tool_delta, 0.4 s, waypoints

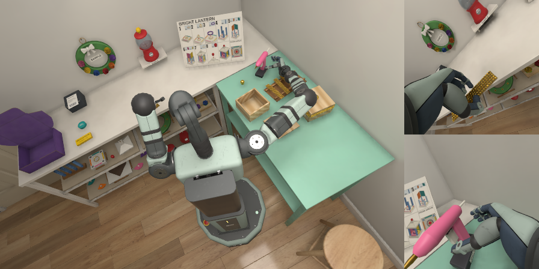R 200 1071 1034, -78 34 52, 56 1 83, 76, tips 13 -5 104, 18 83 105, 3 84 105, -10 84 102. L -516 1032 759, -2 100 1, 66 2 -75, 11, tips 14 -22 91, 15 -55 92, 5 -37 57, -8 -32 50. Base. Camera 1173, -18 86 47, 98 20 0

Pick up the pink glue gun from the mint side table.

R500499544501500500501t500500500i500499501m500500500r500501500 L500500500500500500489t500497499i501505498m500500500r500500500 B500500500
